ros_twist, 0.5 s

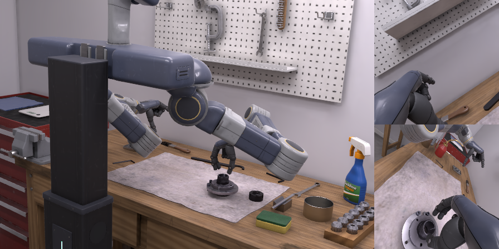R 438 -114 98, 0 0 -100, 15 99 0, 41, tips 15 19 124, 24 75 126, 6 75 125, -10 40 66, -21 39 59. L 600 299 162, 58 -22 -78, -79 10 -61, 69, tips 15 10 123, 15 -104 124, 6 -43 75, -10 -41 67, -21 -39 59. Base. Camera -932 -956 677, 78 57 -26, 60 -80 4

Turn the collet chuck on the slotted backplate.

right_twist: {linear: {x: -0.002, y: -0.001, z: -0.028}, angular: {x: 0.00, y: 0.00, z: 0.00}}
right_gripper: {position: 0.046}
right_thumb: {thumb_x: 0.000, thumb_y: 0.000, thumb_z: 0.000}
right_index: {index_x: 0.000, index_y: 0.000, index_z: 0.000}
right_middle: {middle_x: 0.000, middle_y: 0.000, middle_z: 0.000}
right_ring: {ring_x: 0.000, ring_y: 0.000, ring_z: 0.000}
right_little: {little_x: 0.000, little_y: 0.000, little_z: 0.000}
left_twist: {linear: {x: 0.001, y: 0.000, z: 0.000}, angular: {x: 0.00, y: 0.00, z: 0.00}}
left_gripper: {position: 0.069}
left_thumb: {thumb_x: 0.000, thumb_y: 0.000, thumb_z: 0.000}
left_index: {index_x: 0.000, index_y: 0.000, index_z: 0.000}
left_middle: {middle_x: 0.000, middle_y: 0.000, middle_z: 0.000}
left_ring: {ring_x: 0.000, ring_y: 0.000, ring_z: 0.000}
left_little: {little_x: 0.000, little_y: 0.000, little_z: 0.000}
cmd_vel: {linear: {x: 0.000, y: 0.000}, angular: {z: 0.000}}
